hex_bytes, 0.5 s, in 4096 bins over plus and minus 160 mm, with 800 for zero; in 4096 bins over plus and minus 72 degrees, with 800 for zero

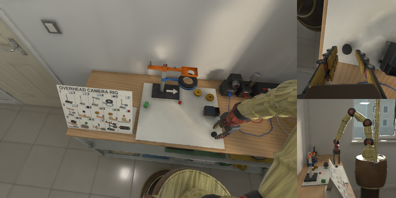R 405 834 277, 0 100 0, -15 0 99, 48. Camera 1730, 0 86 51, 100 0 0

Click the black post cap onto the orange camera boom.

8088189C1800800800A3A
